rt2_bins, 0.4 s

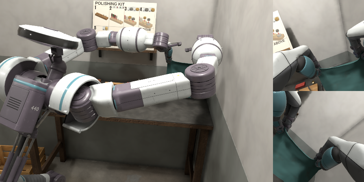R 944 -416 1070, 37 -4 -93, 84 45 31, 0, tips 20 49 154, 32 62 155, 6 62 155. L 869 -244 1070, 38 -7 -92, -83 -46 -31, 0, tips 18 -49 154, 25 -66 155, 6 -62 153. Base. Camera -582 -866 1582, 78 46 -43, 52 -85 3

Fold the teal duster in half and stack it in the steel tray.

0 145 135 120 130 122 129 255 128 128 128 128 128 128 128 128 128 145 136 121 131 122 130 254 128 128 128 128 128 128 128 128 128 128 128 128
